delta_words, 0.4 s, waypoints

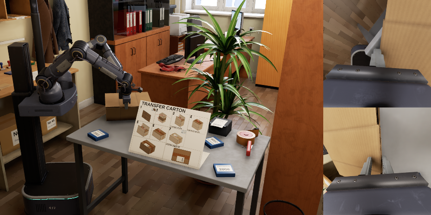R -216 779 1964, -7 89 44, 16 45 -88, 28. L -279 917 2335, 5 94 -35, 16 -35 -92, 0. Base. Camera 932, 1 37 93, 100 -2 0

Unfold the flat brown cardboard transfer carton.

R left 13 up 30 away 70 tipaway 3 tipleft 1 close 2 L right 1 up 1 near 4 tipnear 15 tipright 3 open 1 B500500500
